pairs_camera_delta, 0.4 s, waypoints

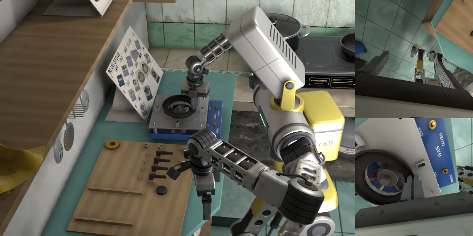R 78 -47 2072, 4 79 61, 95 16 -28, 3. L 74 230 1369, 5 79 61, -11 -60 79, 110. Base. Camera 1338, -5 -79 -61

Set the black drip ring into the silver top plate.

R: position x=+0 y=+12 z=+8 rotation rx=+0.1 ry=-0.5 rz=+0.5 grip=-3 | L: position x=+0 y=+0 z=+0 | base forward=+0 left=+0 turn_left=+0.0
